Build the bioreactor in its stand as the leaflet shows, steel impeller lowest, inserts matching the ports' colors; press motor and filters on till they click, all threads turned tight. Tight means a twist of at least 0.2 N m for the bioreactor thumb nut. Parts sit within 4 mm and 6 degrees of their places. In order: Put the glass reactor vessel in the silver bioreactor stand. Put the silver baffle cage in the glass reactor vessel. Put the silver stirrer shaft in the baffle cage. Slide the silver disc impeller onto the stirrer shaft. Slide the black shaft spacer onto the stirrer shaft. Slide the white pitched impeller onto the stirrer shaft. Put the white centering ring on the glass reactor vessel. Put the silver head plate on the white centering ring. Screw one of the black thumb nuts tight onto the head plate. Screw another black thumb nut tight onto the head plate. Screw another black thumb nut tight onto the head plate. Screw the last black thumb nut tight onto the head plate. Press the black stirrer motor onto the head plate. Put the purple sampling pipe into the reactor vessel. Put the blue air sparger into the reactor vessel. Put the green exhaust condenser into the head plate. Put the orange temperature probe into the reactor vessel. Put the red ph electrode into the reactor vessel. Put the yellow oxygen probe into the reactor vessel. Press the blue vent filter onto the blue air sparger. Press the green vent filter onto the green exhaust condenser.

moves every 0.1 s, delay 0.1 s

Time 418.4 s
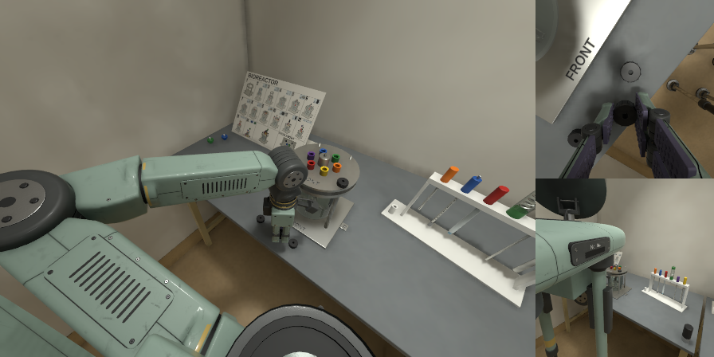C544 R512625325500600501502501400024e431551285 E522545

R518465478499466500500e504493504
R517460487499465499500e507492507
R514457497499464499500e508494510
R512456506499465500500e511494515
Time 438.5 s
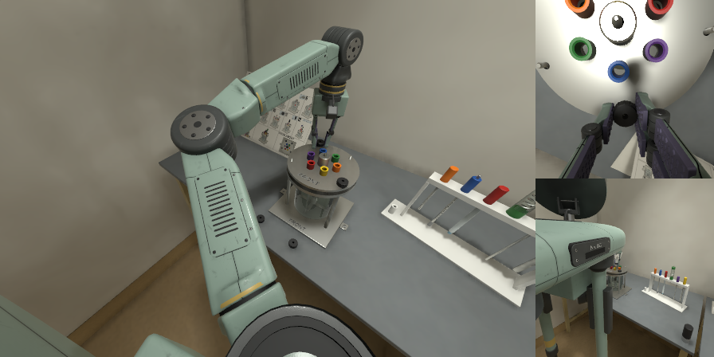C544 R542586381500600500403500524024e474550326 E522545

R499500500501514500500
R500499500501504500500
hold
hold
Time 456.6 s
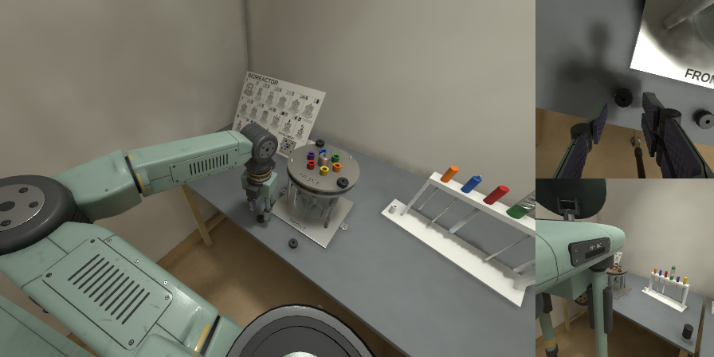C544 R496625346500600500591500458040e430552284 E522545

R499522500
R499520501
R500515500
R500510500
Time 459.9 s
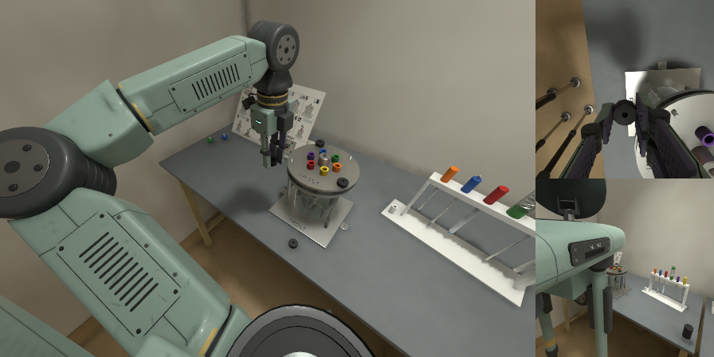C544 R506579353501600500563500578025e441539293 E522545

R529499521500476500500e523500527
R521507515501481500500e516500517
R511510508501486500500
R504510503501491500500
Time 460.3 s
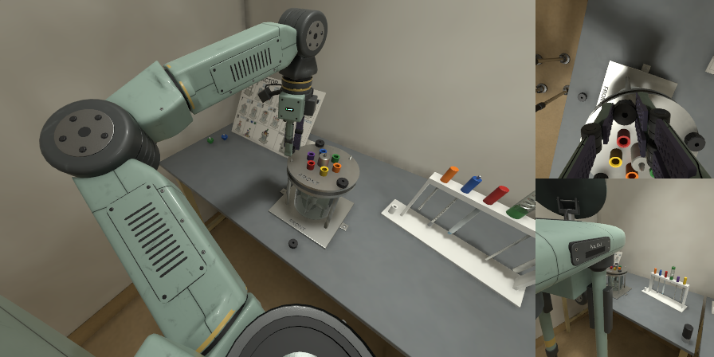C544 R517577362500600500532500595025e451538304 E522545

R501507501
R500503500500499499500
R500500500
R500499500500500500500
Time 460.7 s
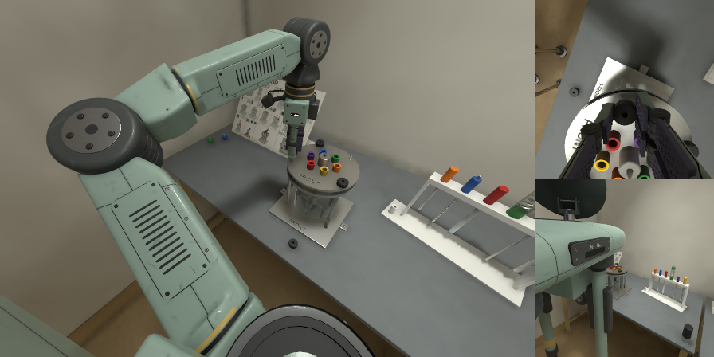C544 R518580363500600501524499597025e451538305 E522545

R500500500
R500502500
R500503500
R500504500
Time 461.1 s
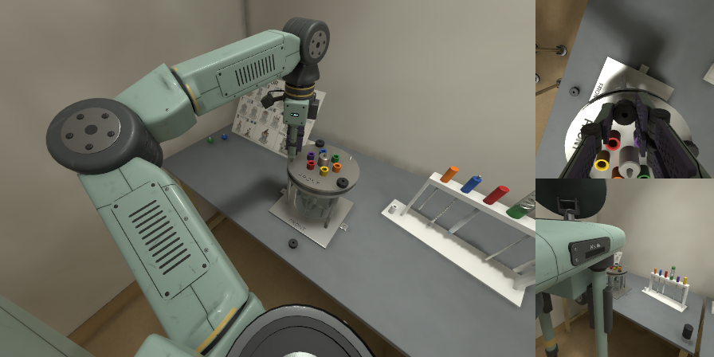C544 R518580363500600501524499597025e451538305 E522545

R500505499499500500500
R500505499
R500505500
R500505500
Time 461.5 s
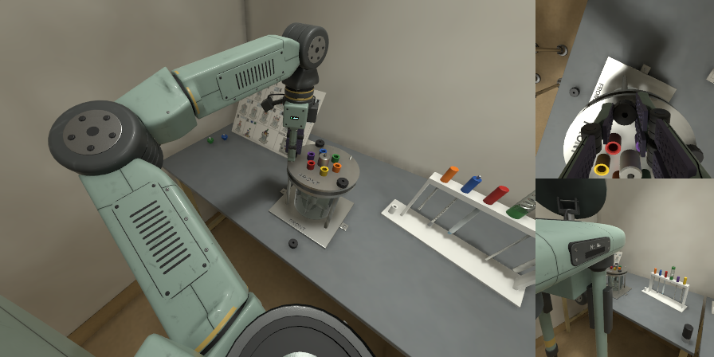C544 R518582362500600500524500597025e451539305 E522545

R500505500
R500505500
R500503500
R500502500
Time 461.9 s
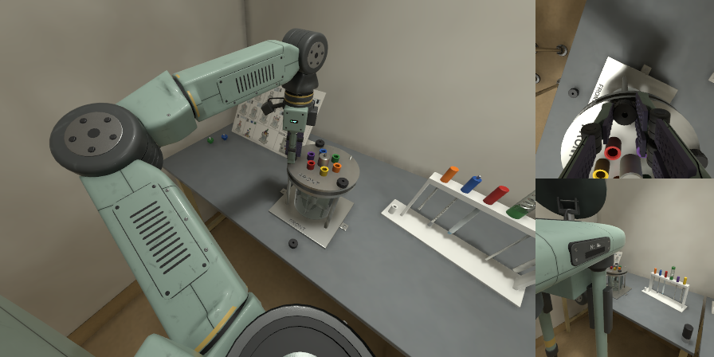C544 R518584362500600500524500597025e451540305 E522545

hold
hold
R500502501500521500500
R500502501500543500500
R500502501500552500500
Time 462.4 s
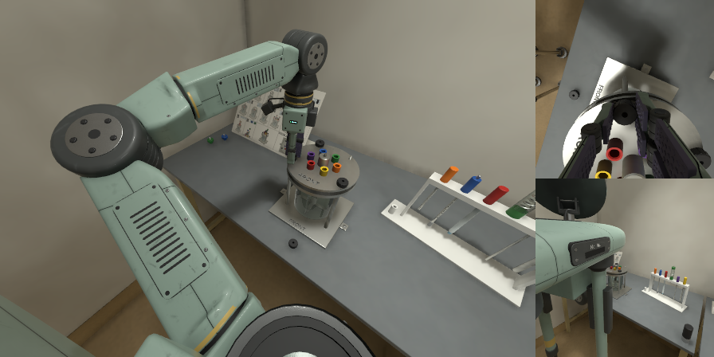C544 R518585362500600500535500594025e450541306 E522545

R500502501500551500500
R500502501500552500500
R501502501500553500500e500507503
R501502501500553499500
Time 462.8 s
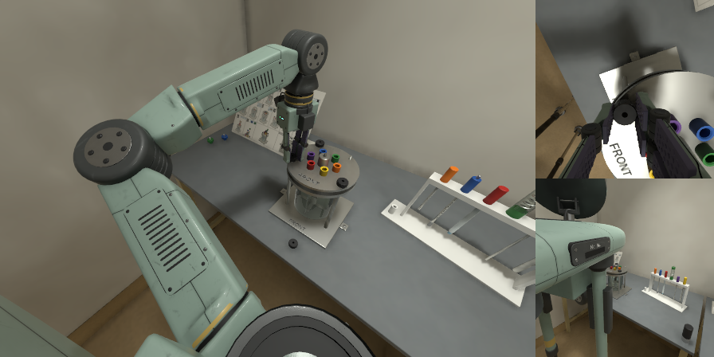C544 R518585362500600500590500543025e450548309 E522545

R500502501500553499500e499501500
R500502501500552500500e499499499
R501502501500551499500e499502500
R501502501500552499500e499500499
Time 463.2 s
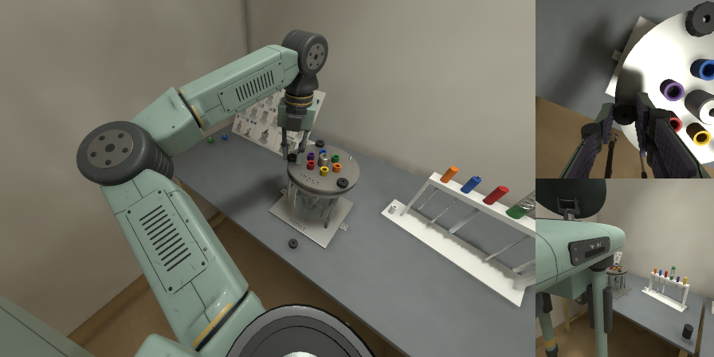C544 R518585362500600500595500468025e450548309 E522545

R501502501500553499500
R501502501500553499500e499500499
R501502501500552499500e499500499
R501502501500553499500e500498499
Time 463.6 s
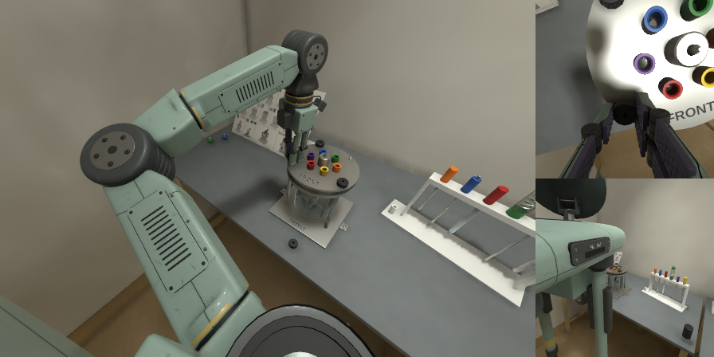C544 R518585362500600500545500411025e450548309 E522545

R501502501500552500500e500499499
R501502501500552500500
R501502501500553500500e500502501
R501502500500552499500e499501500
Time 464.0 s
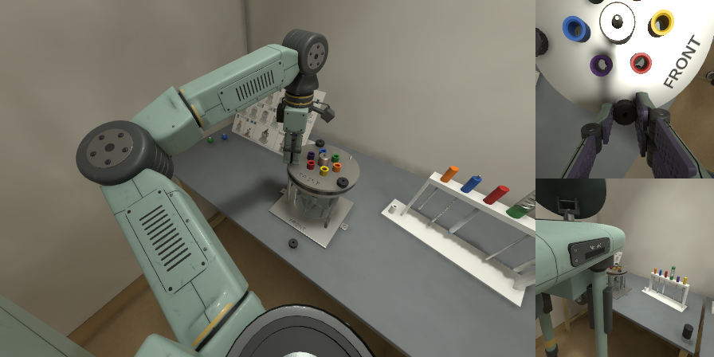C544 R518585363500600500469500405025e450549310 E522545

R501502500500552500500e499499499
R501502501500552500500e500500500
R500502500500552500500e500502501
R500502501500552500500e500499499
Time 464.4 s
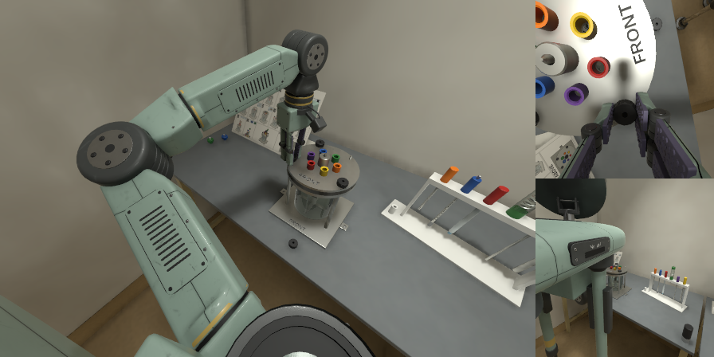C544 R518585362500600500412500453025e450548309 E522545

R500502500500551500500
R500502500500552500500e500507503
R500502501500550500510e500499500
R500502501500533500508
